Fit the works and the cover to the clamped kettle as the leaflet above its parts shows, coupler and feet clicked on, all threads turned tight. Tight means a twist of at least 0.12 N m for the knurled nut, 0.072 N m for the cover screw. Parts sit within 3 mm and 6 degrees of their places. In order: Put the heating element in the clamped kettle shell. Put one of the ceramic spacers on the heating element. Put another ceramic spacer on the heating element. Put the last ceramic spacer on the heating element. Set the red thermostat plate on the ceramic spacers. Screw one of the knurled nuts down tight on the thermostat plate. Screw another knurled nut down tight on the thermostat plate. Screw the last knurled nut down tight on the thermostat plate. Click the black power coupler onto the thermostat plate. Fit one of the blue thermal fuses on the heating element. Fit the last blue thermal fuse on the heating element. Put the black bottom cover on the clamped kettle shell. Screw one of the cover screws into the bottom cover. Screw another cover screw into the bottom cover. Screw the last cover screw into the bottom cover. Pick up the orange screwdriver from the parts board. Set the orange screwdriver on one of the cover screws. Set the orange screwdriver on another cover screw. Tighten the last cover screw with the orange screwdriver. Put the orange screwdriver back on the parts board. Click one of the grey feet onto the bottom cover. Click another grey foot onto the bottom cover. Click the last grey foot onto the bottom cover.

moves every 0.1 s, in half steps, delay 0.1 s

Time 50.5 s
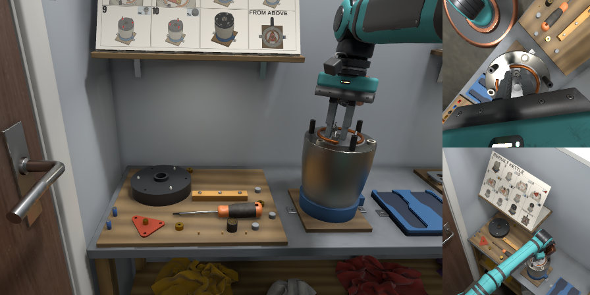C524 R566564406491598485414500551019

R498452497
R490452487
R481466476
R466488467500498500500
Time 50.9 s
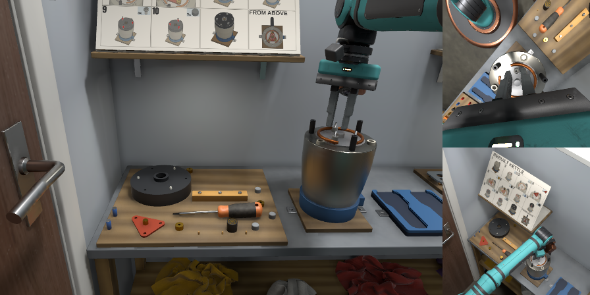C524 R565557405491598485414500551019

R451508461502498499506
R436532459
R421548456500498500500
R410564457500496500500
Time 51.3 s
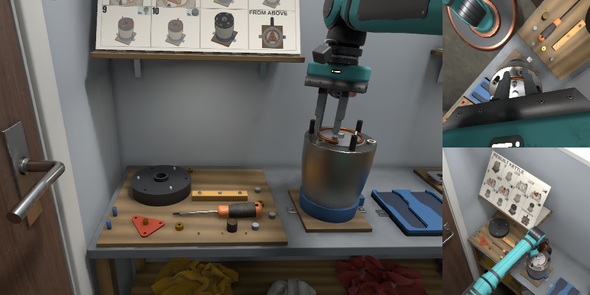C524 R557559399492599486414500550025

R404574461500494500500
R397578469503494501500
R391576473504494500500
R385568481504494500500
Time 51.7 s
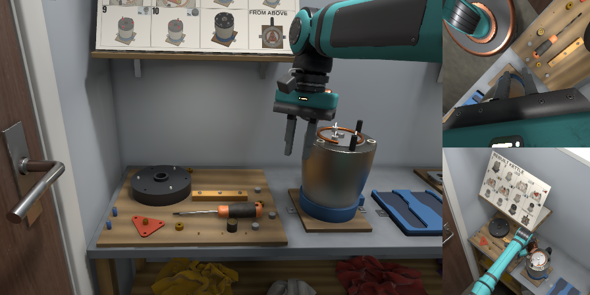C524 R541571394493599486412501547025

R380560487506494499500
R375554490506492499500
R373550493508492498500
R372548494508492498500
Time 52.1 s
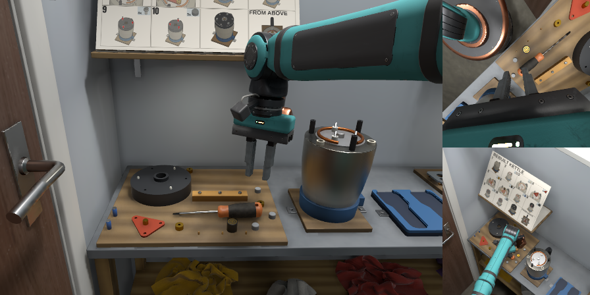C524 R521582391495599489410501544025

R371546495508492498500
R370544496506492499500
R371544497506492499500
R370544498506492499500
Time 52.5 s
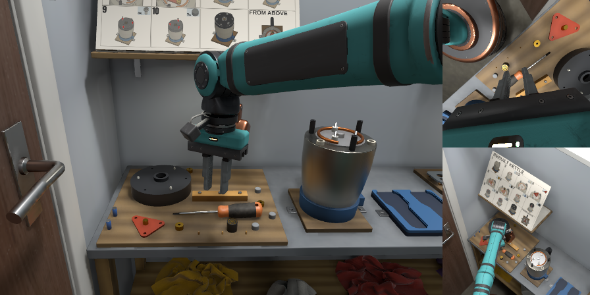C524 R500590391498600493408501539025

R373544497508492499500
R376544499508492499500
R385544498508492499500
R403544498506494500500
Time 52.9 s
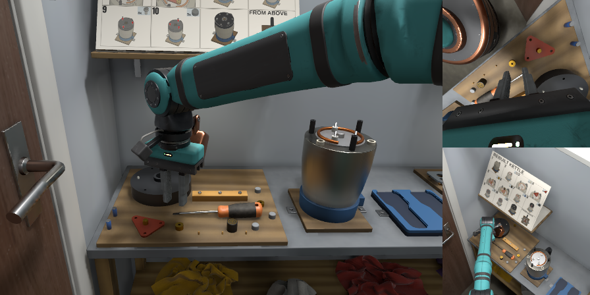C524 R479597391500600497406501535025

R423540498504494501500
R447532500504496501500
R466522499
hold
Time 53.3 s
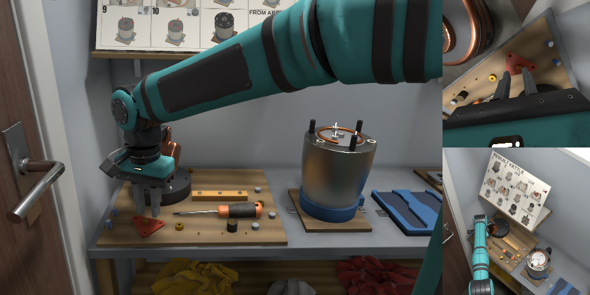C524 R467604391500600500405501532025

hold
hold
hold
R501504497
R501510497
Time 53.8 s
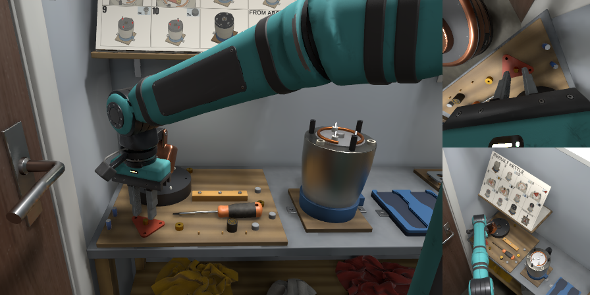C524 R465605391500600500405500532025

R501516497
R501520497
R501520497
R501516497
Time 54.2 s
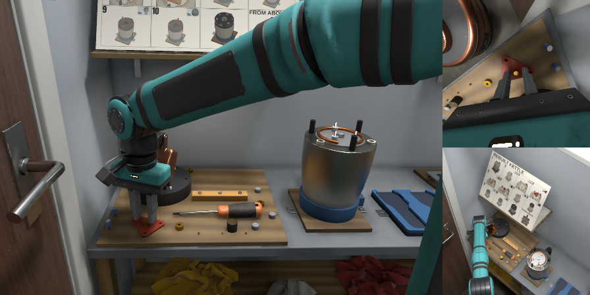C524 R465608391500600500405500532025

hold
R502502499
hold
R502498499500500500482
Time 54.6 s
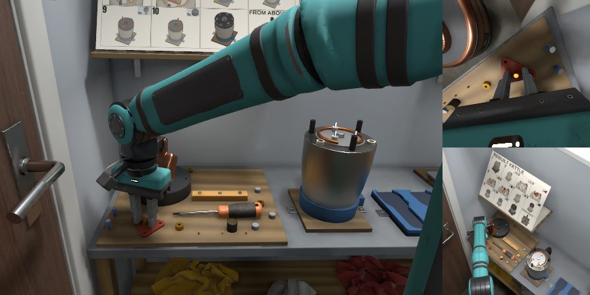C524 R465610391500600500405500532025

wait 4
R501496497500500500497
R501496497500500500497
hold
R501498497
hold
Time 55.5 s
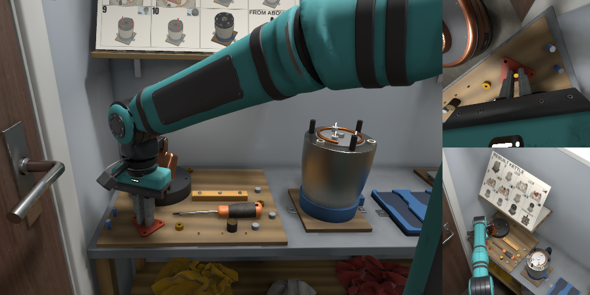C524 R465610391500600500405500532011

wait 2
R499488498
R504478499
R515462499501504502500
R534452501499510503500
R560442503497518503500
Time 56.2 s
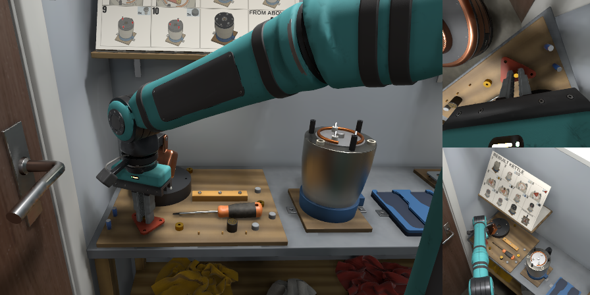C524 R466608391500600500405500532011

R585438506496524501500
R607434506496528501500
R619436503497532503500
R623434503497532504500
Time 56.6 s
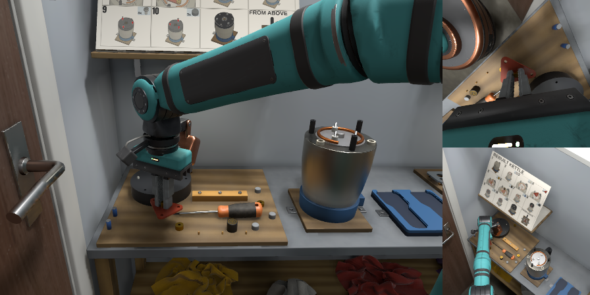C524 R478598392498600498410499543011

R625434501499534503500
R625430502500532500500
R624428501502532499500
R622424504502532496500
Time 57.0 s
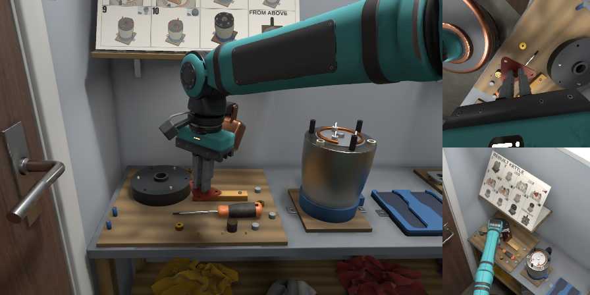C524 R498587392495600497420498560011

R621424510502532496500
R620422514503530495500
R619420518503530494500
R617420521503528494500
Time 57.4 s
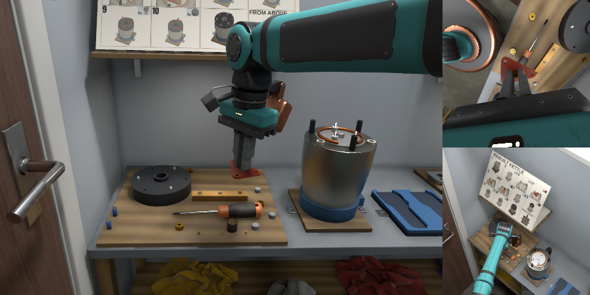C524 R518575394496600499432498573011

R615420525502528494500
R615424532501528496500
R616428537501528496500
R620438544501526496500
